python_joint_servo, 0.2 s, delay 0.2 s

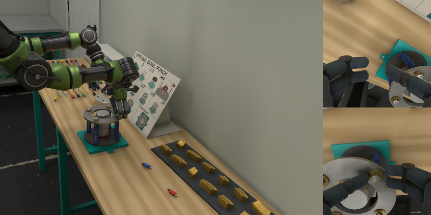R joints -9 28 59 39 -83 94, 630 -69 132, 1 -1 -100, 2 -100 1, 24, tips 0 -21 130, 12 19 131, -12 20 131. L joints -4 20 78 35 -79 116, 618 120 164, 0 0 -100, 40 -92 0, 24, tips 0 21 129, 12 -20 131, -12 -19 130. Torso joints 838. Base. Camera 148 -1189 783, 47 77 -44, 87 -48 9
right.servo_j([-0.149, 0.496, 1.036, 0.688, -1.450, 1.642])
right.gripper.move(0.024)
right.move_thumb(0.000, -0.021, 0.130)
right.move_index(0.012, 0.019, 0.131)
right.move_middle(-0.012, 0.020, 0.131)
left.servo_j([-0.072, 0.348, 1.357, 0.616, -1.374, 2.033])
left.gripper.move(0.024)
left.move_thumb(0.000, 0.021, 0.129)
left.move_index(0.012, -0.020, 0.131)
left.move_middle(-0.012, -0.019, 0.130)
torso.move(0.838)
base.move(0.000, 0.000, 0.000)

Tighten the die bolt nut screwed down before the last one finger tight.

right.servo_j([-0.165, 0.671, 0.737, 0.626, -1.718, 1.114])
right.move_index(0.012, 0.020, 0.131)
left.servo_j([-0.072, 0.347, 1.359, 0.616, -1.374, 2.033])
left.move_index(0.012, -0.020, 0.130)
left.move_middle(-0.012, -0.020, 0.130)
